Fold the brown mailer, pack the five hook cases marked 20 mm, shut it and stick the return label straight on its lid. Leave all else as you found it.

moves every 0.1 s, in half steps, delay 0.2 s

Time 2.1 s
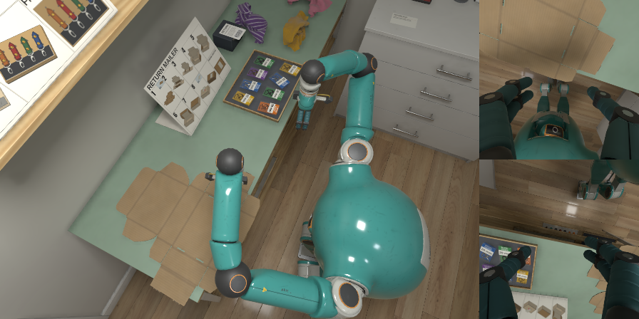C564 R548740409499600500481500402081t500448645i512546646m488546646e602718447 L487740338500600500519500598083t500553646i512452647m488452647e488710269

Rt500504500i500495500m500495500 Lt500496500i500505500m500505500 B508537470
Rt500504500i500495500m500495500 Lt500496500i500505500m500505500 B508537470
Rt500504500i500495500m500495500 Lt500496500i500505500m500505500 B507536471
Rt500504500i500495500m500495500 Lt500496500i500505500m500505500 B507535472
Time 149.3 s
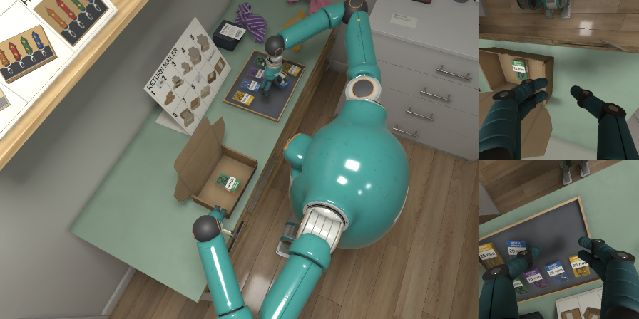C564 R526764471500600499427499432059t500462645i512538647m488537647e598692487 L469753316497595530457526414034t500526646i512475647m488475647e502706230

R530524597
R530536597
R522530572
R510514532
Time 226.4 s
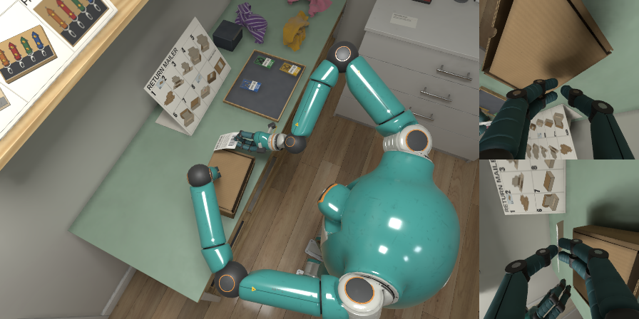C564 R488749390418546533543589483000t500490645i512506646m488505646e567683421 L461760361495592538406508468004t500511645i512490646m488490646e486723269

R480524433499498496500
R484538444498498493500
R488544458496500491500
R496544476496500493500
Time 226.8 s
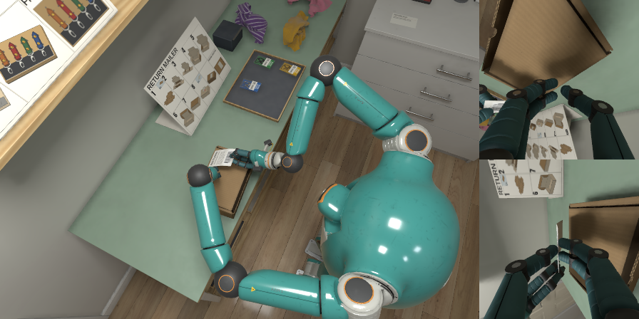C564 R483754375418547532544588483000t500490645i512506646m488505646e555687411 L461760361495592538406508468004t500511645i512490646m488490646e485723269

R501538490497498495500
R507536498499498496500
R509530498499500496500
R506518500
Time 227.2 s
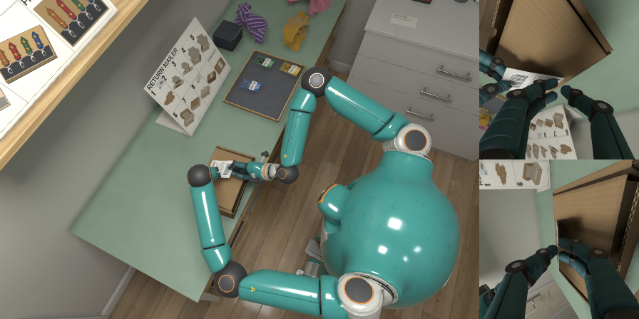C564 R483763370420552531548586481000t500490645i512506646m488505646e552693409 L461760361495592538406508468004t500511645i512490646m488490646e485723269

hold
hold
hold
L508516533
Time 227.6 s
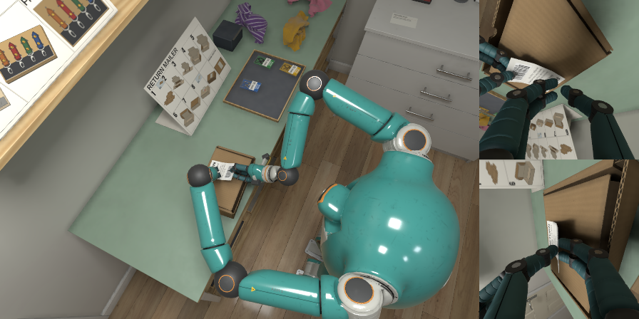C564 R484766370421553531549585481000t500490645i512506646m488505646e551694409 L461760361495592538406508468004t500511645i512490646m488490646e485723269

L515532562
L517536562500498500500
L511532544
R501500498 L507530522
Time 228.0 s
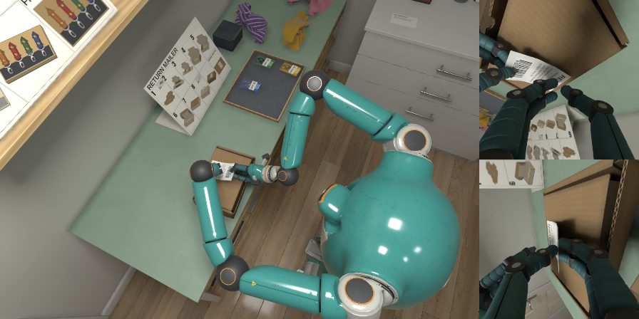C564 R484766370421553531549585481000t500490645i512506646m488505646e551694409 L463764370496592538406509468004t500511645i512490646m488490646e488725278

Rt500502499m500500501 L500530506
L500526500
Rm500499500 L500524500
L500516500
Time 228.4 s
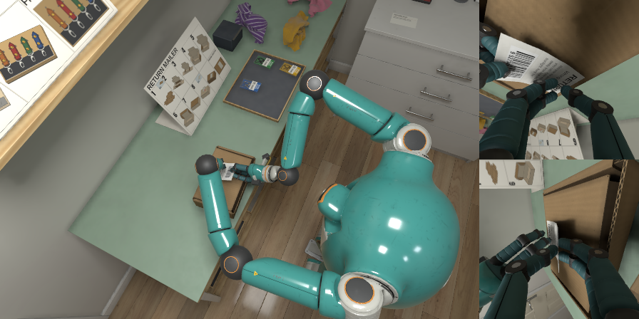C564 R484766370421553531549585481000t500490645i512506646m488505647e551694409 L464771374495592538406508467004t500511645i512490646m488490646e489728281

Rt500501500
Li500498502
hold
Rm500498499 Li500497502
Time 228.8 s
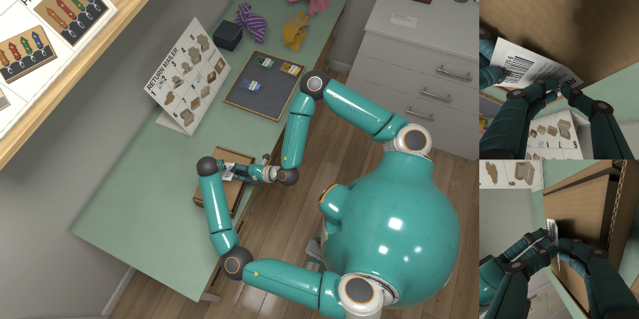C564 R484767370421553531549585481000t500490645i512506646m488506647e551694409 L464772374495592539406509467003t500511645i512492645m488490646e489728281

Li500497503
R498496499 Li500496503
hold
Li500495503
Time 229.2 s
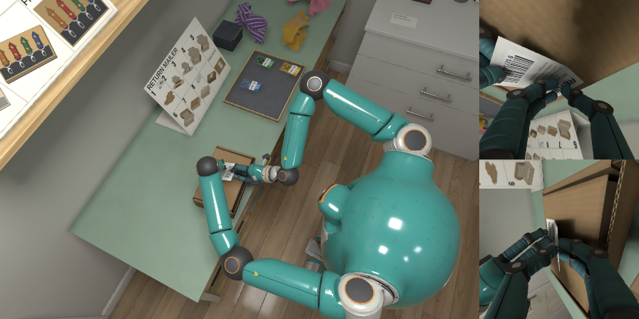C564 R484767370421553531549585481000t500490645i512506646m488506647e551694409 L465772374495592539406509467003t500511645i512492645m488490646e489728281

Li500495504
hold
Li500494504
R498496499m500499499
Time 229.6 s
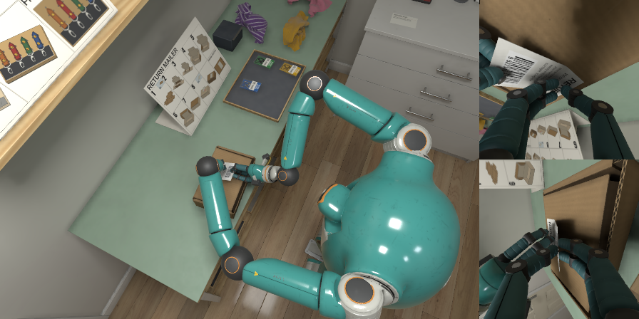C564 R484766370421553531549585481000t500490645i512506646m488506647e551694409 L464772374495592538406509467003t500511645i512492646m488490646e489728281

R498492499t500501500i500501500m500501500
R500490500t500498500i500502500m500502500 Li500493503
R500494500t500496500i500503500m500503500
R504498499t500495500i500503500m500503499 Li500492504
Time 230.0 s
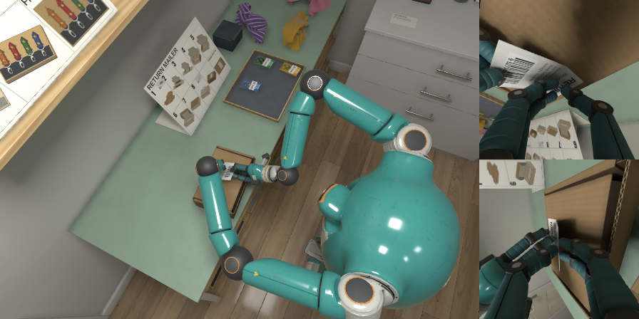C564 R484765370421553531549585481000t500490645i512508647m488508648e552693409 L464772374495592538406509467003t500511645i512492646m488490646e489728281

R514498495t500492500i500508500m500510499
R525498492t500495500i500508499m500509498
R532496488i500507499m500508498
R536492489m500503499 Li500497502
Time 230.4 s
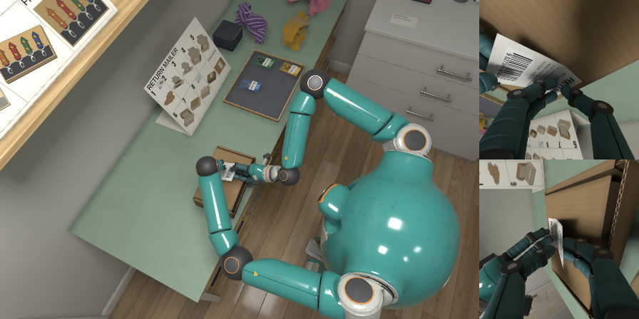C564 R486765369421553531549585481017t500483645i512517648m488516647e552693409 L464771374495592538406509467005t500511645i512487648m488490646e489728281

R534488488i500501500m500499500 Li500498501
R525488492i500498500e502486494 Li500499501
R511494497
Li500500501
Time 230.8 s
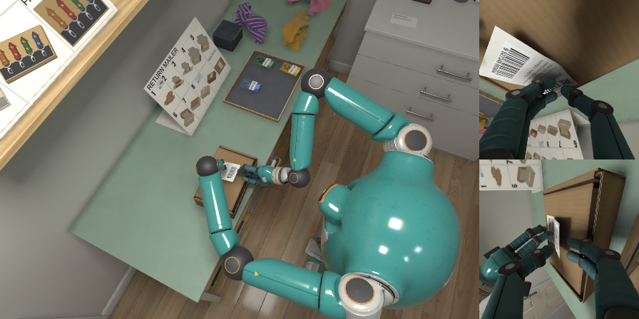C564 R493763366421553531549585481019t500482645i512519646m488518646e552691409 L465771374495592539406509467005t500511645i512487648m488490646e489728281

hold
Li500501500
hold
Li500502500
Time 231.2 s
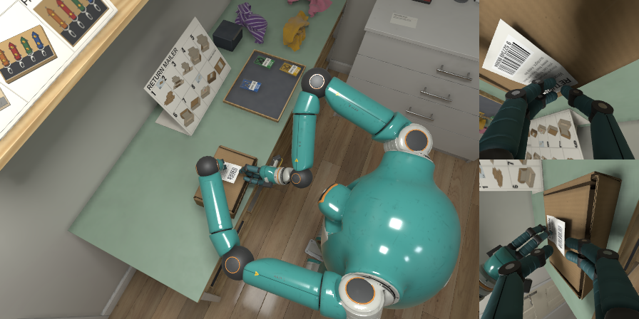C564 R494763366421553531549585481018t500482645i512517646m488517646e552691408 L465772374496592539406509467005t500511645i512488647m488490646e490728281

R496500499
hold
Li500503500
hold
Li500504500
R501500502498502499500
R513492507486508498500 Li500504500
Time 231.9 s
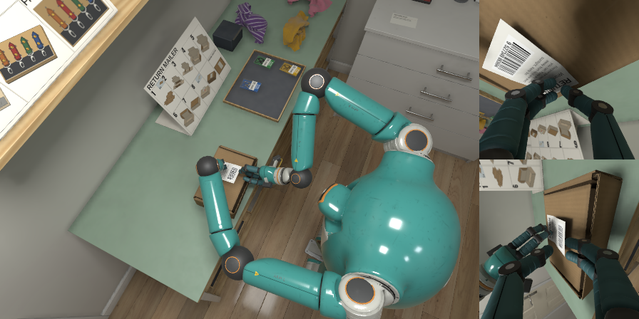C564 R494763366421553531549585481018t500482645i512517646m488517646e552691408 L465772374495592539406509467005t500511645i512488647m488490646e490728281

R525482517472516497500 L497510497498498499500i500505500
R531478523468520498500 L506488502498492499500
R530480527468520498500 L519466507498486501500
R527480530468520498500 L530466504499482502500i500501499
